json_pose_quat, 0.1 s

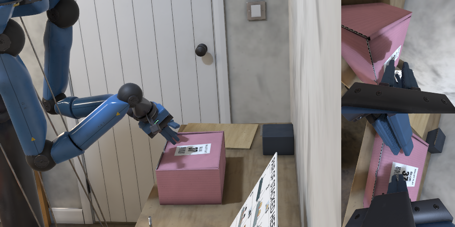R 481 -9 163, 44 39 -81, 71 40 58, 5. L 468 69 163, 85 -40 -33, 37 1 93, 20. Base. Camera 818 -1494 801, -21 92 -34, 98 19 -10
{"right": {"position": [0.481, -0.009, 0.163], "rotation": [0.101, 0.464, 0.830, 0.292], "gripper": 0.005}, "left": {"position": [0.468, 0.069, 0.163], "rotation": [0.512, 0.649, 0.495, 0.268], "gripper": 0.020}, "base": [0.000, 0.000, 0.000]}

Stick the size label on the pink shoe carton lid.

{"right": {"position": [0.476, -0.051, 0.182], "rotation": [0.100, 0.464, 0.830, 0.292], "gripper": 0.033}, "left": {"position": [0.473, 0.110, 0.183], "rotation": [0.514, 0.648, 0.494, 0.270], "gripper": 0.039}}
